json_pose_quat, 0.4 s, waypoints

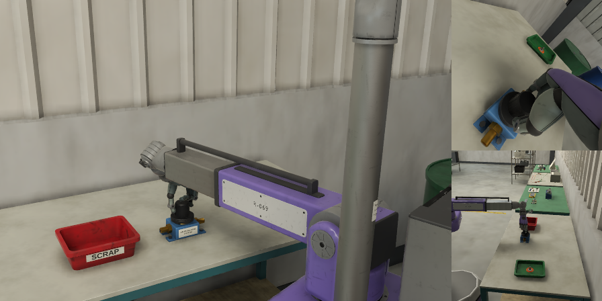R 737 -175 95, 1 1 -100, -9 -100 -1, 32, tips 15 13 122, 15 83 123, 6 36 87, -9 32 78, -18 32 70. Camera -368 817 759, 65 -70 -31, -73 -68 1
{"arm": {"position": [0.737, -0.175, 0.095], "rotation": [0.004, -0.999, 0.044, -0.006], "gripper": 0.032, "thumb": [0.015, 0.013, 0.122], "index": [0.015, 0.083, 0.123], "middle": [0.006, 0.036, 0.087], "ring": [-0.009, 0.032, 0.078], "little": [-0.018, 0.032, 0.070]}}

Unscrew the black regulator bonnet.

{"arm": {"position": [0.737, -0.174, 0.095], "rotation": [0.000, -0.917, 0.400, 0.001], "gripper": 0.026, "thumb": [0.015, 0.018, 0.122], "index": [0.015, 0.078, 0.123], "middle": [0.006, 0.037, 0.087], "ring": [-0.009, 0.031, 0.078], "little": [-0.018, 0.033, 0.070]}}
